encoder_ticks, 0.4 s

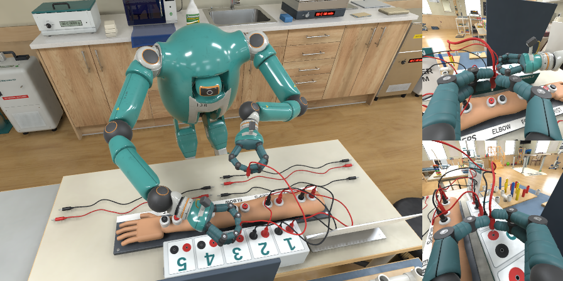R joints 74 49 -47 59 140 -34 12, 743 -136 139, 57 79 -24, 81 -58 1, 4, tips 0 -13 131, 12 6 131, -12 9 132. L joints 71 30 -47 110 0 -62 146, 619 -55 211, 88 -42 -23, -43 -90 -1, 4, tips 0 13 130, 12 -7 131, -12 -10 132. Torso joints 425. Base. Camera 1050 -325 780, -70 25 -67, 35 94 -1
2885,2604,1518,2723,3646,1660,2183,4,0,-13,131,12,6,131,-12,9,132,2852,2391,1515,3298,2048,1338,3708,4,0,13,130,12,-7,131,-12,-10,132,425,0,0,2048

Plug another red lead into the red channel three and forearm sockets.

2868,2561,1564,2677,3598,1631,2177,0,0,0,122,12,-3,125,-12,-4,125,2851,2391,1514,3297,2047,1339,3708,0,0,0,122,12,3,125,-12,2,125,425,0,0,2048
